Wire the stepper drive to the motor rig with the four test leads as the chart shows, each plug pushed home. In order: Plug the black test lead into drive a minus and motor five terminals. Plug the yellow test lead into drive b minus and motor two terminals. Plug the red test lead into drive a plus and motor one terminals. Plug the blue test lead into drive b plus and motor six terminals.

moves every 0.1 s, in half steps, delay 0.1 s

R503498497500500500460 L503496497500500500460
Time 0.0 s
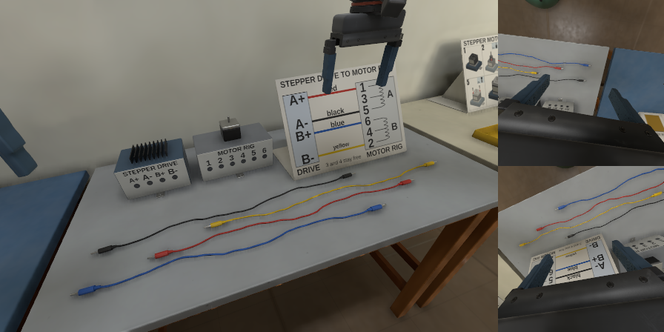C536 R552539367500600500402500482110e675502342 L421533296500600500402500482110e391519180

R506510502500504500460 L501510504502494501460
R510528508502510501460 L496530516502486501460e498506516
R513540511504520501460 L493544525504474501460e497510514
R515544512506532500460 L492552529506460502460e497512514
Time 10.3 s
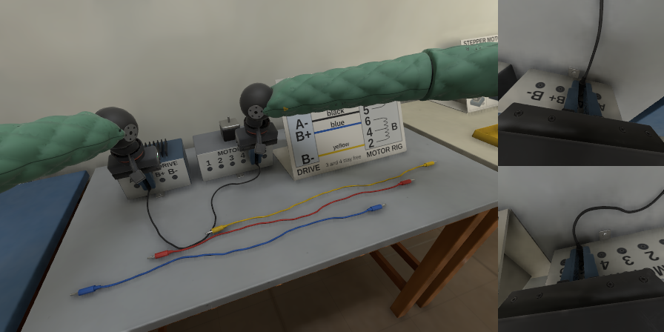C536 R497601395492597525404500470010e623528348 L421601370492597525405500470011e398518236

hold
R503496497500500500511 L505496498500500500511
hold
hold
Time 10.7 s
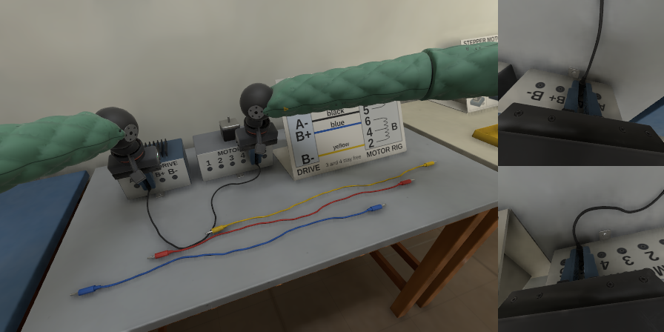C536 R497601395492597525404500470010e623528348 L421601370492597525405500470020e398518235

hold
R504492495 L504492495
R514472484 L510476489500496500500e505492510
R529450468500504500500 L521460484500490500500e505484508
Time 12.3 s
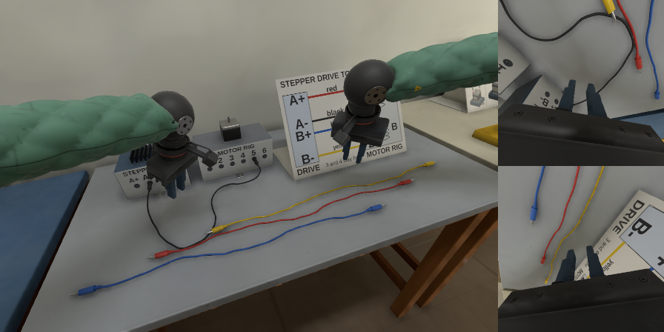C536 R569589375515597521419499559021e685516342 L450592351476597509463500407022e400510239

R627504525499540497500 L552498468500456500500
R626504527500540500500e582508468 L550498467500456500500
R623506530500538500500 L550504469498458499500
R622508532500538500500 L547504470498458499500
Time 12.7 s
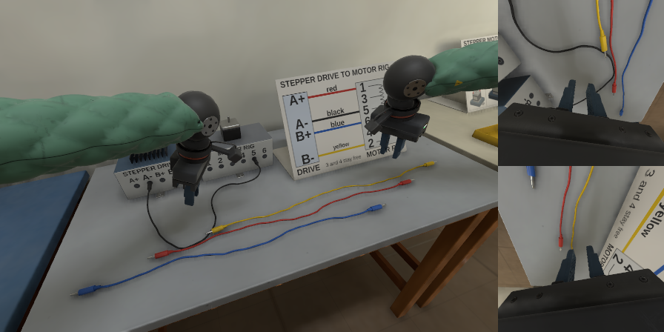C536 R593590380520597516438500579021e700516336 L460592345474597502491500400022e402508243

R622514534500538500500 L544508471500458500500
R618518532501538498500e556518469 L541512475500460500500e516500533
R606524530501532498500e546514472 L536518477500466500500
R588530526500522500500 L528522482500472500500
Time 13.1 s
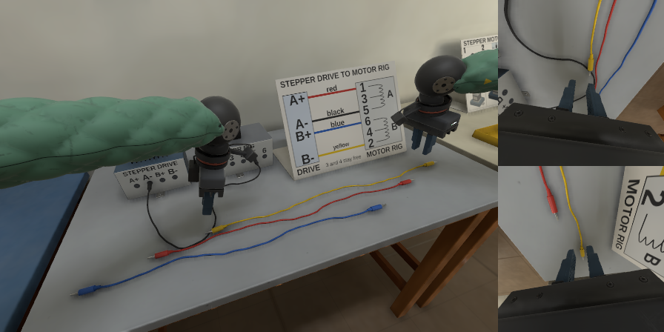C536 R619594387524597510463500593021e717519327 L469595340475597494522500402022e405508248

R561534518500512500500 L520528486500482500500
R533534510 L512528491500492500500
R514522503 L504518495
hold
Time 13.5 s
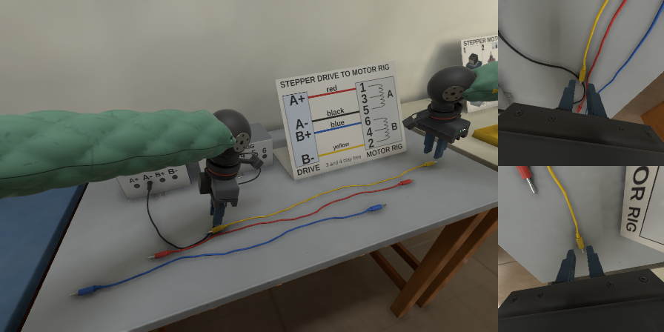C536 R631602391524597508470500595021e724523323 L473601338475596491533500406022e406510251

hold
hold
R501498498500502500500
hold
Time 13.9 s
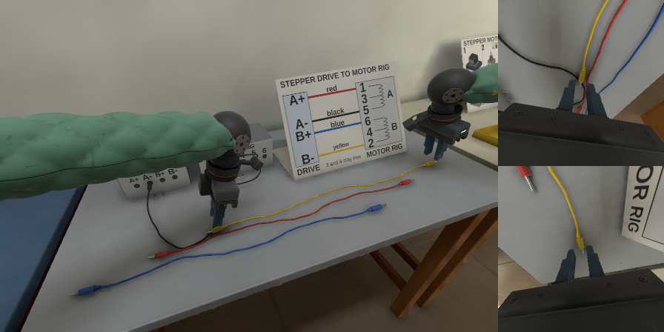C536 R631602391525597508470500596021e725524323 L473602337475597491533500406022e406511251

hold
R501496498 L499498497
L499498497
hold
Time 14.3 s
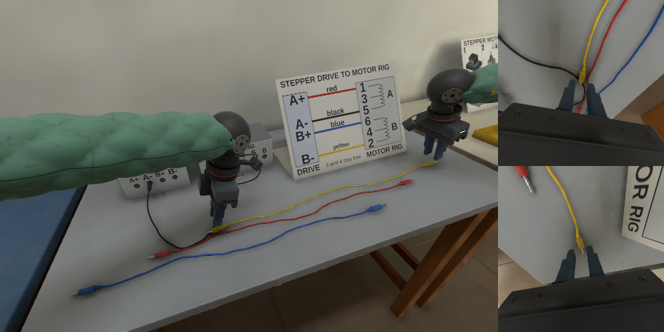C536 R631602391525597507471500596021e724524323 L473602337475597491533500406022e406511251

hold
R503510499 L501500498496498499494
R503524497500498500500 L501506498492494497500
R503528497 L503510499491494495500
R503526499 L502510501491494495500
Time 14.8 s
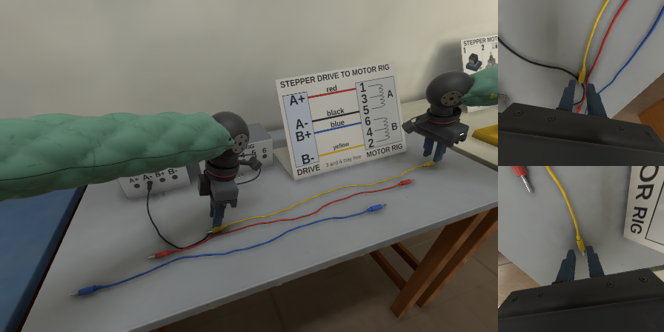C536 R631605391525597507471500596021e724525323 L473603337477597488535497406016e406511252

R501520498 L501510498492494497500
R499512497 L501514496494496498500
R501506498 L501516496496498499500e511506523
L501516498
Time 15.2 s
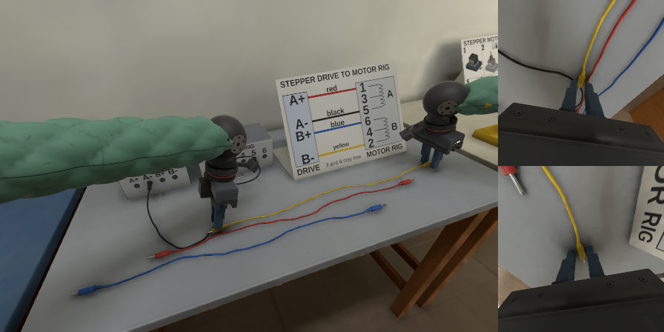C536 R631610391525597507470500595021e724527323 L473606337480596481539490408016e407513254

R501498498 L501512498
L501510496
L501504496500500500500
hold
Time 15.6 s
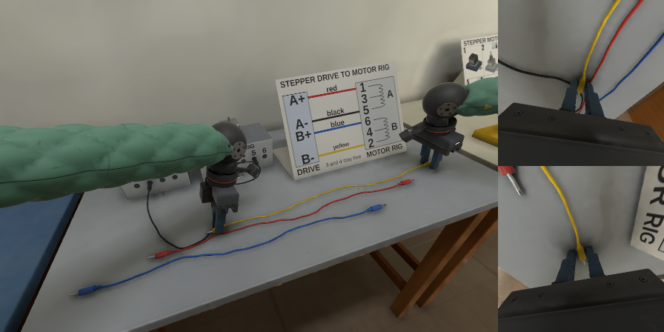C536 R632611391525597507470500595021e724527323 L473609337480596481539490408016e407514255

R501496498500500500478 L501498498500500500484
hold
hold
hold
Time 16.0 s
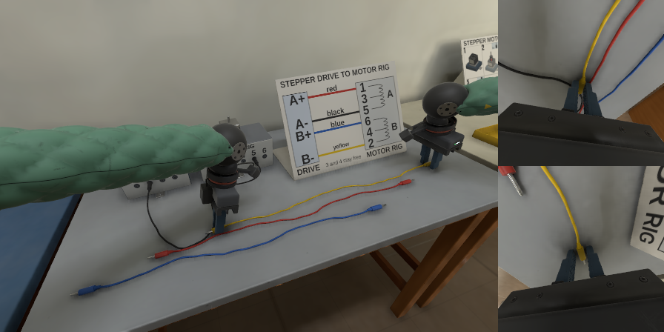C536 R632610391525597507470500595020e724527323 L473610337480596480539489408011e407514256

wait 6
R499496497
hold
hold
hold
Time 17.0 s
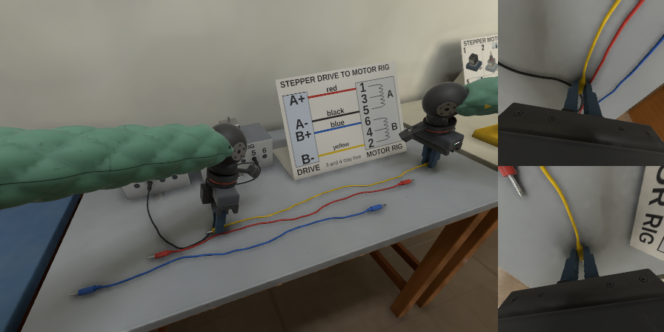C536 R631610391525597507470500595010e724527323 L473610337480596480539489408011e407514256

R489470494 L498476499
R474442490 L496456501500504500500
R441432481502492501500e461472524 L492448505502518501500
R414444473502482501500e442476536 L486454508504530501500
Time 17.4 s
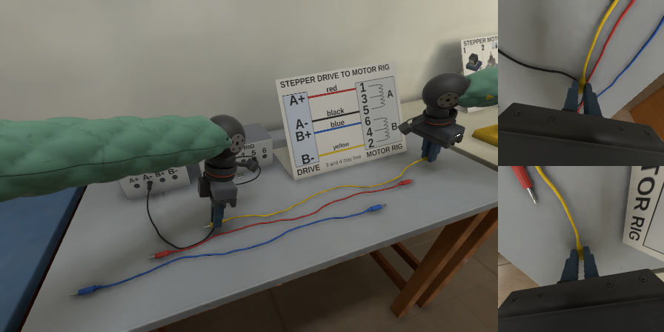C536 R627603390524597508469500595010e723525324 L472604338480596481536490407011e407513254

R396456470502474501500e429480542 L481462512506534502500
R386470469502468501500 L478470513506536502500
R383478470502466501500 L477478515506538500500e498494493
R385484471501466503500 L477482517506538500500
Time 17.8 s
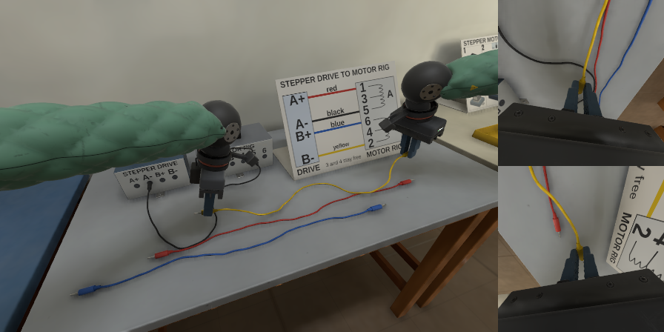C536 R600594383521596515447498585010e706518333 L467597341475597493506494400011e405509249

R386488469501466503500 L475484516506536500500
R382490468503466503500 L472488518504536499500
R383492470503466503500e409500535 L472492519504536499500
R382494472501464503500e403500533 L474494520506538500500
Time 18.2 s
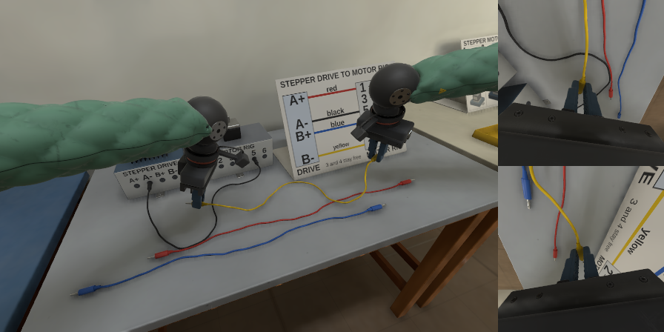C536 R577592377516596521430496571010e693518339 L461595345475597502482497402011e403509245

R384494475501464503500e404506529 L474494520506538500500
R381494476502464505500e401508526 L474494520505538498500
R382496478502464505500 L474494520505538498500
R379496477501462504500 L474494520505538498500
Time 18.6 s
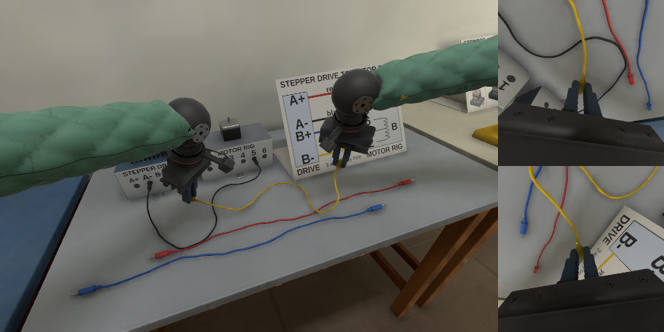C536 R551592372508596525413494549010e673517345 L455594350478597513454501411011e401511240

R383498481501462503500 L474496518505536498500e495508490
R382498485502460505500 L475496521505536498500e496506492
R381498488502460505500 L477498522505536498500e496512494
R377498493501460504500 L479498522504538495500e497512497
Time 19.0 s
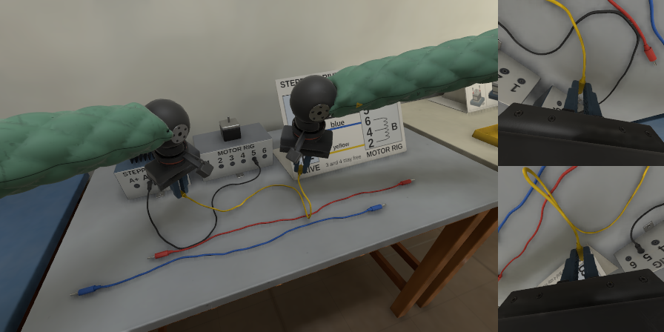C536 R524592369498596527403492522010e653518348 L449594355485597521432505427011e398513235

R375502497501460504500 L479500522504538495500
R380504501501460504500 L481504523504538495500
R380508509501460504500 L485506524503536497500
R385510518501462504500 L485506524503534497500
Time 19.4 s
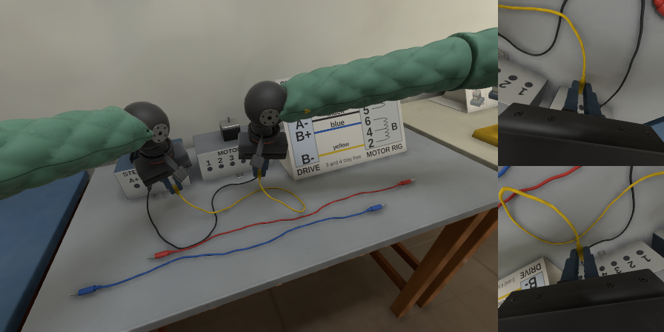C536 R493594369487596523401490487010e626523348 L443596361497596527412510453011e397516232

R403518526501468504500 L489508526503530497500
R423522536501478504500 L488510528503524497500
R452524538501490504500 L492512527501514498500
R475520533 L494512521
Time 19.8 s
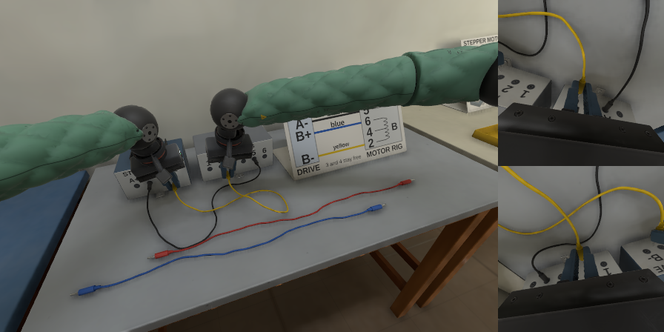C536 R476598375482596520405488471010e612529346 L441599367504596528406513469011e397518233

R492510521502500501500 L498504512e509500527
hold
hold
R504496499
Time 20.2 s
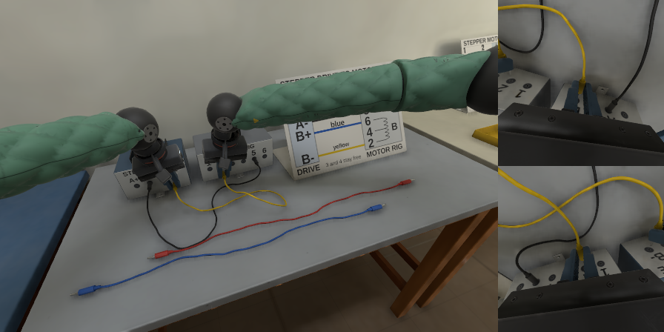C536 R473601379481596521405488470010e608531345 L440600369504596528406513470011e398518236

hold
L503498499500502500500
hold
R504496499
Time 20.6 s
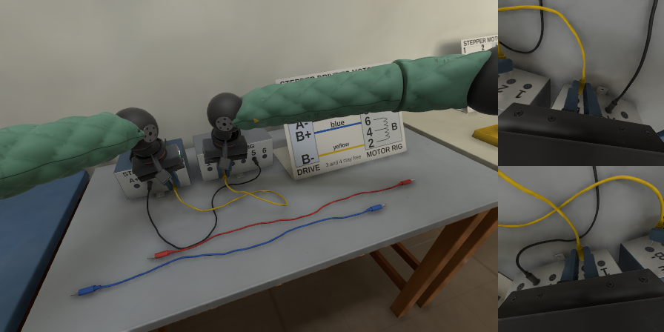C536 R473601379481596521405488470010e608532345 L440601369504596528405513471011e398518236

R504496499 L503494499
hold
hold
hold
R501496504 L503496503
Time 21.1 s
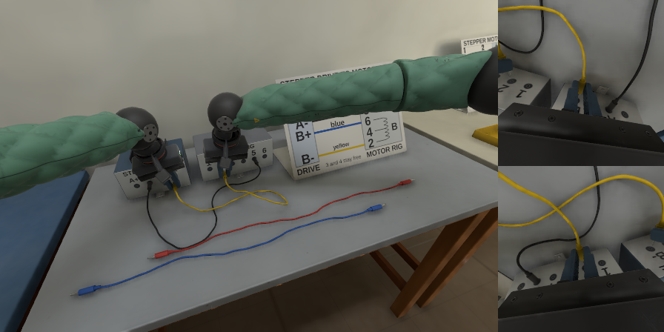C536 R474601379481596521405488470010e609532345 L440600369504596528405513471011e398518236

R500494511501500503500 L504494508
R500496513 L503496510501498503500
R500496511 L501496509
R499496508 L499496508500500500500
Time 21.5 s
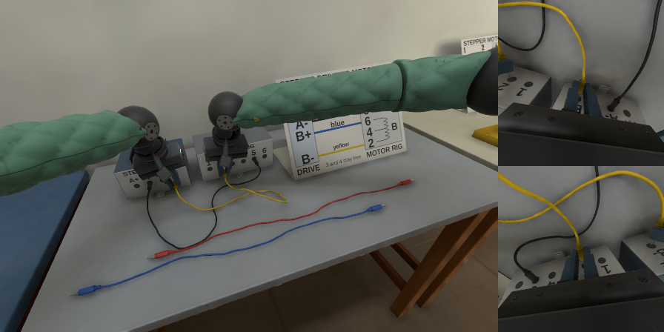C536 R473601381480596521405487470010e608532345 L440600371503596528405512470011e399518238

R497496508 L499496508
R498496506 L500496506
hold
hold
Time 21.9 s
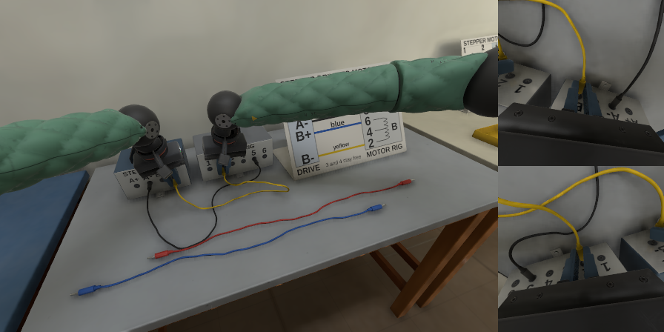C536 R472601383481596521405487470010e607532344 L439600372504596528405512470011e399518239

hold
R501496504 L500496506
R500496511 L498496512
R499496515 L497498514
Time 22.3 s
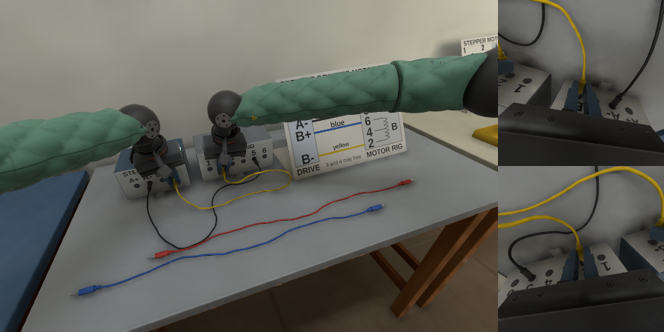C536 R472601383480596521405487470010e607533344 L439600373504596528405512470011e399518239

R498496516 L497498514
R497496514 L497496514
R497496514 L497498514
L498498512
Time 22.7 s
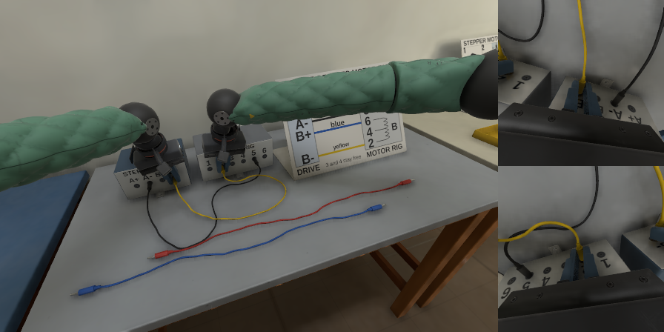C536 R472601385481596520405487470010e605533344 L438600375504596527405512470011e400518242

R499496508
hold
hold
R502496501 L502496501
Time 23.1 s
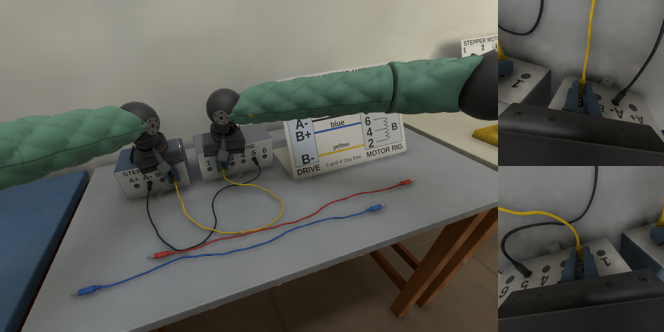C536 R471601386481596520405487470010e605533344 L438600376504596527405512470011e400518242

R503496497 L503496497
R504496495 L504496495
hold
hold
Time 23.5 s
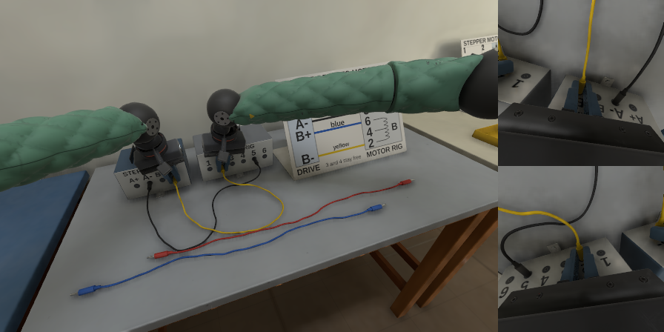C536 R471601386480596521405487470010e606533344 L438600376504596528405512470011e400518241

R505496498501500498511 L503496497500500500511
hold
hold
hold
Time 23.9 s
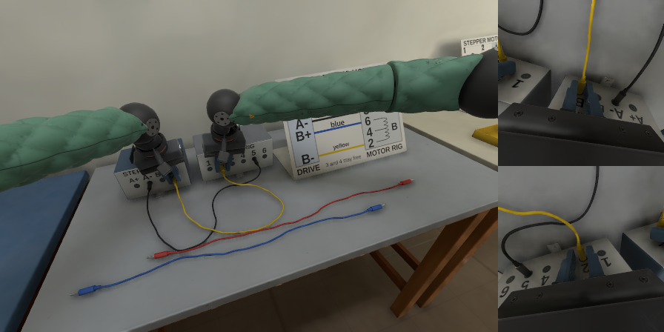C536 R472601386481596521405488470021e606533344 L438600375504596528405512470022e400518241

R501496496
hold
R509484493 L503486492500498500500
R526460488 L502468482500494500500e501490498
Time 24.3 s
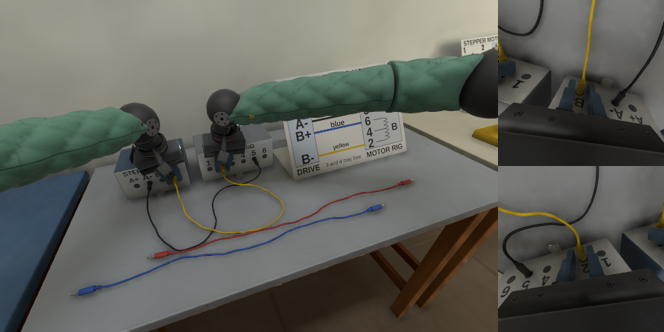C536 R472601386481596521405488470021e606533344 L438600375504596528405512470022e400518241

R554450479500512500500 L505458470499484502500
R586458469500528500500 L507464462499472504500
R605470468501540498500 L505478457499464504500
R615484470499546496500 L503484456499460504500
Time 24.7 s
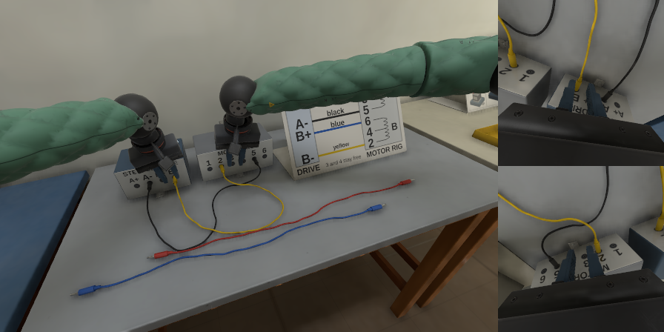C536 R485592381484596524402488483021e617526347 L439593369498596528411511456022e399515236

R618492473498548495500 L504490455499458502500
R622498476498548495500 L505492451497458501500e498494493
R623496479498546495500 L504494448497458503500e499492496
R624496481498544495500 L507494447497458503500e499496496
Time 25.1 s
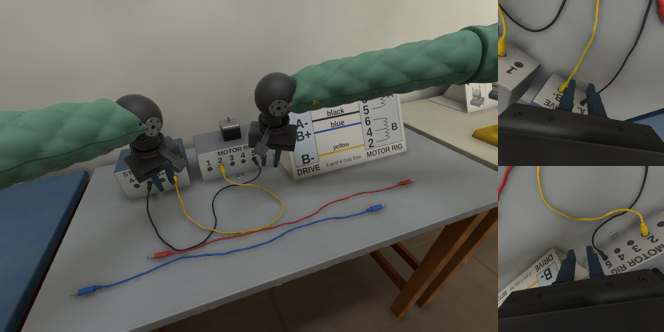C536 R511591375496596527402491518021e636520349 L439592359488596525429509430022e397514231

R625500484498546495500e577494498 L507496447497458503500
R626500486498546495500e576494496 L507498445497458501500
R623498489497542497500e575498493 L507498445497460501500
R624500492497542497500 L505498444496460501500
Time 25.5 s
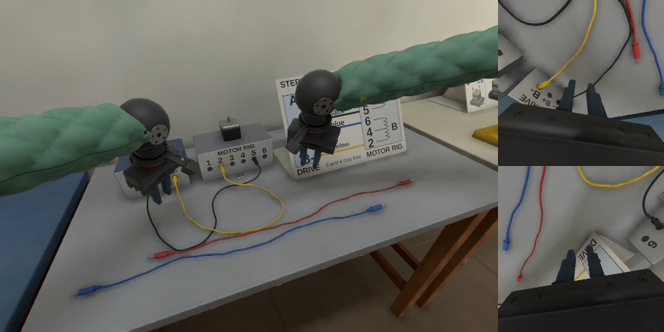C536 R540591372508596525415494552021e661516347 L440592346479596517458507409022e395514225

R626500493497544497500 L508498448496458501500
R624502494497542497500 L508500448496458501500
R625504496497542497500 L507502447496458501500
R624504498497542497500e583506477 L508504448496460501500
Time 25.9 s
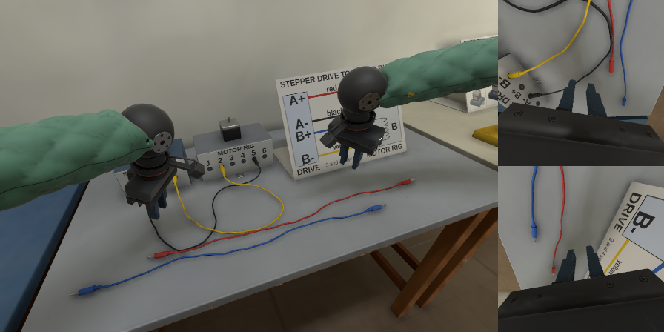C536 R564591371516597520433496574021e676517344 L441592336475597508485504401022e395515223

R624506498497542497500e580506474 L509508452496460501500
R623510500497542497500 L508512454496460501500
R613520501496538499500 L508516460496462501500e501502509
R594528500496530499500 L505518470497468501500e502500511
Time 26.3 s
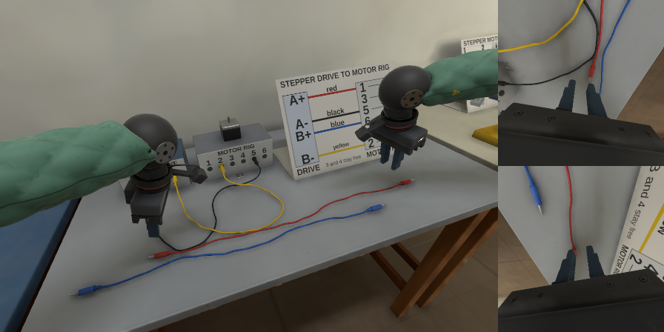C536 R590594371522597512459498591021e697518338 L443595325474597497515501401022e394517220

R570534500499520497500 L504524478498478499500e503502514
R544538501 L504530484498488499500e503506516
R520528499 L503522492500494500500e501510515
R507512498 L501510496e503504516
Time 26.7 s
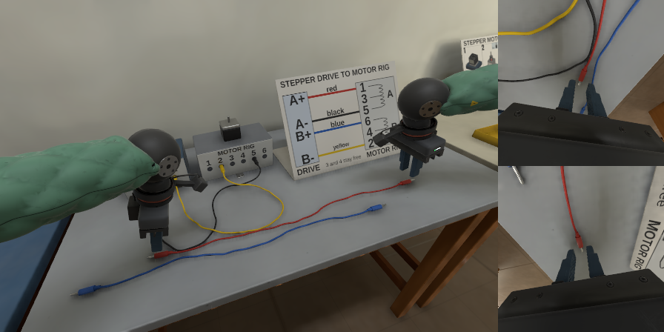C536 R603602372525597508470500595021e709522333 L443602322475597492530500405022e394518220

R503500499500500500500
hold
hold
hold
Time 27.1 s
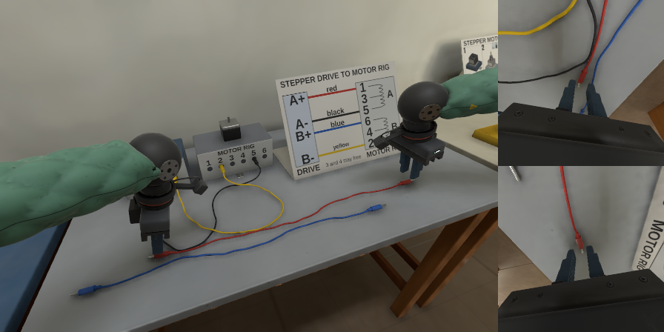C536 R603602372525597508470500595021e709523333 L443602321475597492530500405022e394518220

hold
R501496498 L503496497
hold
R501496496 L503496499
hold
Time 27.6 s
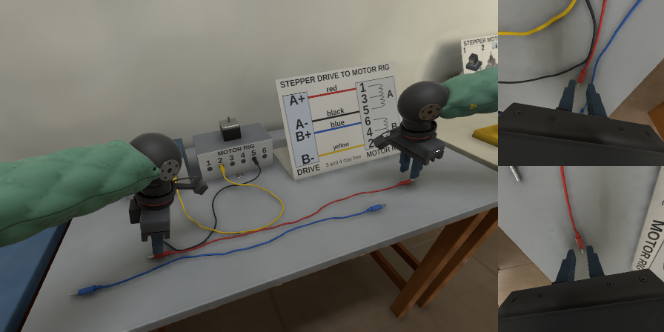C536 R603602372525597508470500595021e709522333 L443602321475597492530500405022e394518220

hold
R503510499 L501510498500508500500
R503524497 L501522498500516500500
R503528497 L501526498500512500500
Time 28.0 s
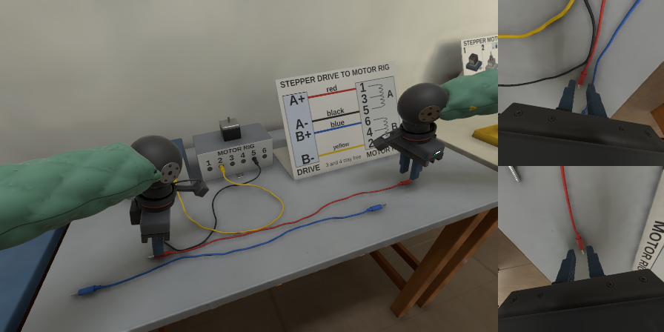C536 R603604371525597508470500595021e709523333 L443604321475597493526500403022e394518220

R501526498 L501524498500506500500
R501522498 L501520496500504500500
R503514497 L503512497e503512516
R503506497 L503506497e502516513
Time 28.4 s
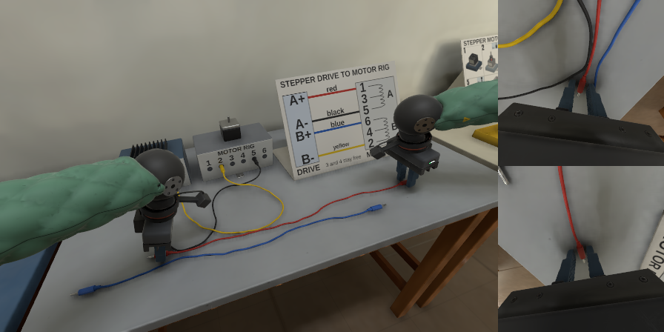C536 R603610371525597508470500595021e708526333 L443610321475597494521500402022e393520220

Le500516511
R503498499 L501498498
hold
R503500499
